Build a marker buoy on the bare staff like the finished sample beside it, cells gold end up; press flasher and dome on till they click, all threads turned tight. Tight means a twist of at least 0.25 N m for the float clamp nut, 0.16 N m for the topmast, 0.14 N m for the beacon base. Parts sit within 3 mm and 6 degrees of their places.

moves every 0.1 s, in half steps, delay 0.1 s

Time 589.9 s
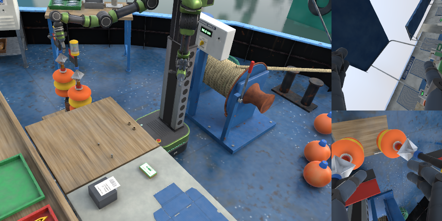C539 R337762731496597526455475586070t500456645i512543647m488543646e409717770 L547722612490442419493581442126t500575645i512426647m488426647e562776746

R554518505469576465500
R544514504472562471500
R538512503478548478500
R526508500485532485500
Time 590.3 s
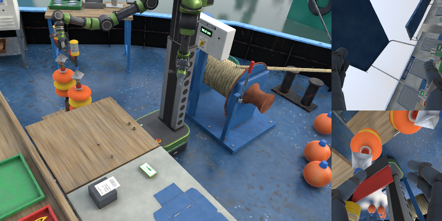C539 R344765731519598509487493599070t500456645i512543647m488543646e410725775 L547722612490441419493581442126t500575645i512426647m488426647e562776746

hold
R508500501
hold
hold
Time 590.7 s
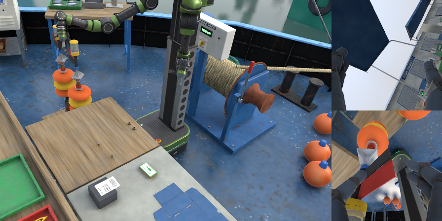C539 R347766731526597500500500600070t500456645i512543647m488543646e412730778 L547722612490442419493581442126t500575645i512426647m488426647e563776746

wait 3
R504498500
hold
hold
R510514501
R514532499
R518548500
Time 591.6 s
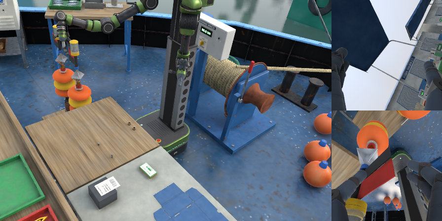C539 R347766731526597500500500600070t500456645i512543647m488543646e412731778 L547722612490442419493581442126t500575645i512426647m488426647e563776746

R520554500
R518550500
R516542499
R512532499
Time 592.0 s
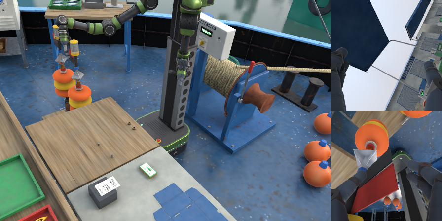C539 R350775731526597500500500600070t500456645i512543647m488543646e415736779 L547722612490442419493581442126t500575645i512426647m488426647e563776746

R510524501
R512520503
R513516507
R513510509
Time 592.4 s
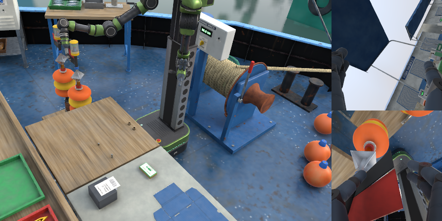C539 R351779731526597500500500600070t500456645i512543647m488543646e416738779 L547722612490442419493581442126t500575645i512426647m488426647e563776746

R513506511
hold
hold
R502498500
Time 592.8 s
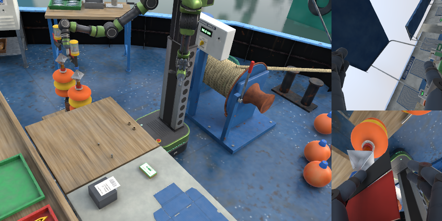C539 R353780732526597500500500600070t500456645i512543647m488543646e418741780 L547722612490442419493581442126t500575645i512426647m488426647e563776746

R496494496
R492480495
R490462497
R488444501
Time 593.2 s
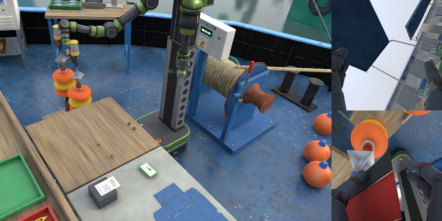C539 R352780732526597500500500600070t500456645i512543647m488543646e418740780 L547722612490442419493581442126t500575645i512426647m488426647e562776746

R486434503
R486432503
R488438501498502500500
R492456501
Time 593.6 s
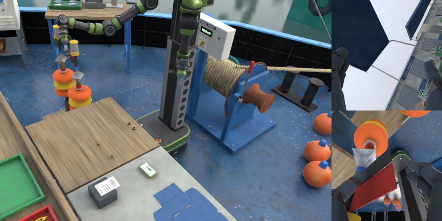C539 R350771732526597500501500600070t500456645i512543647m488543646e415735779 L547722612490441419493581442126t500575645i512426647m488426647e562776746

hold
R500488500500500500500
hold
hold
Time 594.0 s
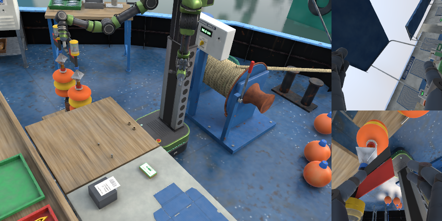C539 R348766732526597499501501600070t500456645i512543647m488543646e413733779 L547722612490442419493581442126t500575645i512426647m488426647e563776746

hold
R495476506
R487454509
R475430512
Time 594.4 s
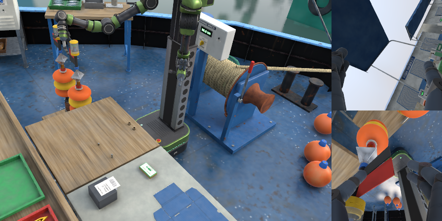C539 R348764732526597499501500600070t500456645i512543647m488543646e413732779 L547722612490442419493581442126t500575645i512426647m488426647e563776746

R465422513500500498500
R457428514500500500500
R456444516
R469464513
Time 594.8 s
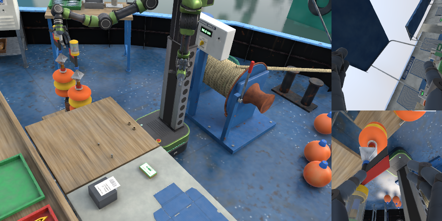C539 R342754734526596499501500600070t500456645i512543647m488543646e408723779 L547722612490441419493581442126t500575645i512426647m488426647e562776746

hold
hold
hold
hold
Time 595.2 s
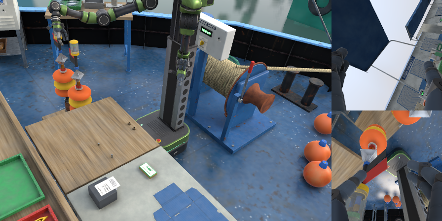C539 R339751735526597499501500600070t500456645i512543647m488543646e405716779 L547722612490442419493581442126t500575645i512426647m488426647e562776746

hold
R504480500
R504462500
R504440500
R504428502
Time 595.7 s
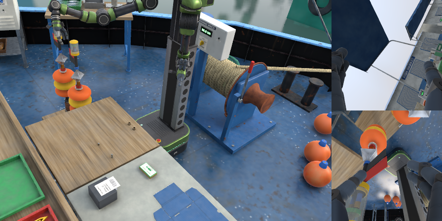C539 R339747735526597499501500600070t500456645i512543647m488543646e404715779 L547722612490442419493581442126t500575645i512426647m488426647e562776746

R504428500
R504436502
R504456500
hold
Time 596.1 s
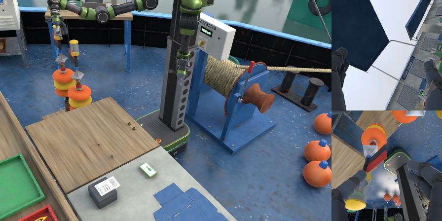C539 R339738735526597499501500600070t500456645i512543647m488543646e403711779 L547722612490441419493581442126t500575645i512426647m488426647e562776746

hold
hold
hold
hold
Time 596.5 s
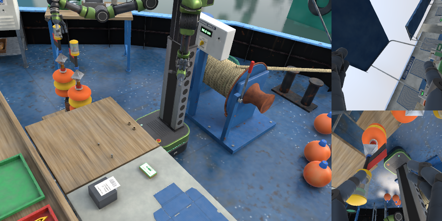C539 R339736735526597499501500600070t500456645i512543647m488543646e402709779 L547722612490442419493581442126t500575645i512426647m488426647e562776746

hold
hold
hold
hold
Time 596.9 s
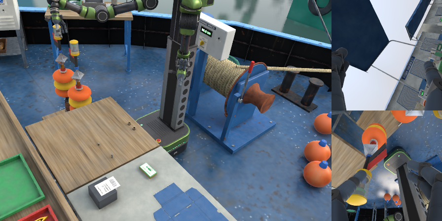C539 R339736735526597499501500600070t500456645i512543647m488543646e402709779 L547722612490441419493581442126t500575645i512426647m488426647e562776746

hold
hold
hold
hold
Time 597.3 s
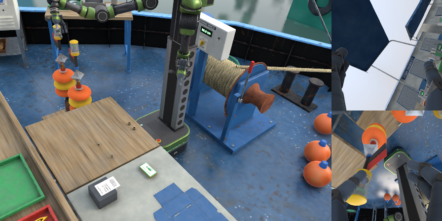C539 R339736735526597499501500600070t500456645i512543647m488543646e402709779 L547722612490442419493581442126t500575645i512426647m488426647e562776746

done
